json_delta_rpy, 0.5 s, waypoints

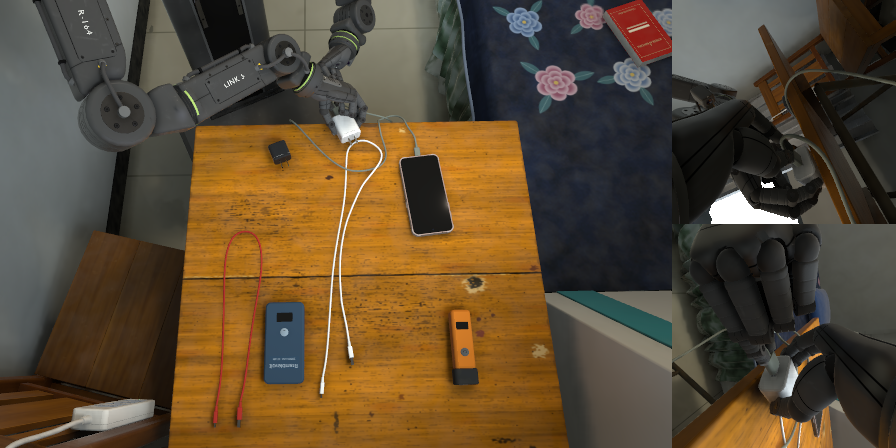R 360 113 670, 53 -3 -85, 8 100 2, 35, tips 3 14 103, 19 60 105, 3 62 106, -9 36 47, -19 35 42. L 311 116 672, 98 -14 -13, 12 98 -17, 0, tips 11 -38 102, 13 -49 106, 5 -38 53, -9 -36 47, -18 -35 43. Base. Camera 827 -133 1551, -30 15 -94, 44 90 0

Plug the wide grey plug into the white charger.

{"right": {"position": {"x": -11.8, "y": 0.8, "z": -2.9}, "rotation": {"roll": -0.4, "pitch": 1.1, "yaw": 0.1}, "grip": 0.24, "thumb": {"thumb_x": 13.9, "thumb_y": 42.9, "thumb_z": -17.0}, "index": {"index_x": -1.2, "index_y": -21.9, "index_z": -7.5}, "middle": {"middle_x": 0.9, "middle_y": -23.4, "middle_z": -10.5}, "ring": {"ring_x": 0.8, "ring_y": -0.6, "ring_z": -0.3}, "little": {"little_x": 0.3, "little_y": 0.0, "little_z": 0.0}}, "left": {"position": {"x": 9.9, "y": 0.8, "z": 0.6}, "rotation": {"roll": -0.1, "pitch": -0.2, "yaw": 0.5}, "thumb": {"thumb_x": 7.8, "thumb_y": -33.5, "thumb_z": -24.1}, "index": {"index_x": 10.4, "index_y": 42.9, "index_z": -31.1}, "middle": {"middle_x": 0.0, "middle_y": 0.0, "middle_z": -0.1}, "ring": {"ring_x": 0.3, "ring_y": 0.2, "ring_z": 0.1}, "little": {"little_x": 0.6, "little_y": 0.9, "little_z": 0.1}}, "base": {"forward": 0.2, "left": 0.3, "turn_left": 0.0}}
